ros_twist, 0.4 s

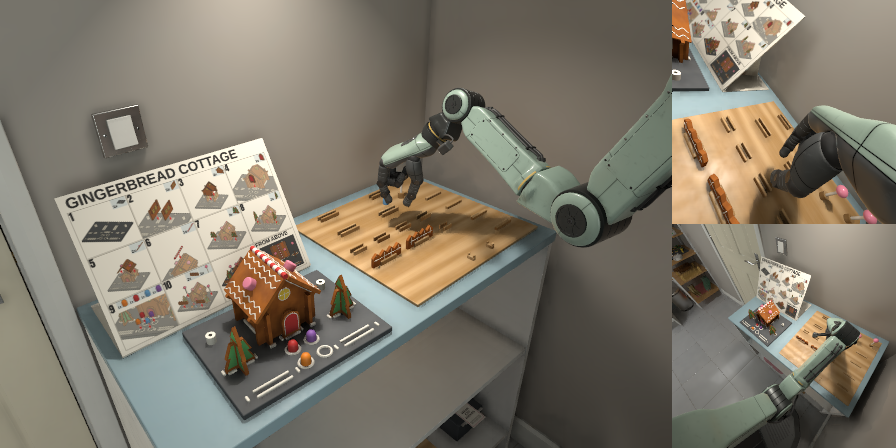R 658 162 94, 2 3 -100, 72 70 3, 13, tips 19 34 149, 20 78 150, 8 53 89, -13 49 79. Camera -253 689 631, 80 -32 -50, -39 -92 -4

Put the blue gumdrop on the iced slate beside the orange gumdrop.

twist: {linear: {x: 0.203, y: -0.076, z: -0.028}, angular: {x: 0.01, y: 0.01, z: -0.08}}
gripper: {position: 0.012}
thumb: {thumb_x: 0.000, thumb_y: 0.000, thumb_z: 0.000}
index: {index_x: 0.000, index_y: 0.000, index_z: 0.000}
middle: {middle_x: 0.000, middle_y: 0.000, middle_z: 0.000}
ring: {ring_x: 0.000, ring_y: 0.000, ring_z: 0.000}
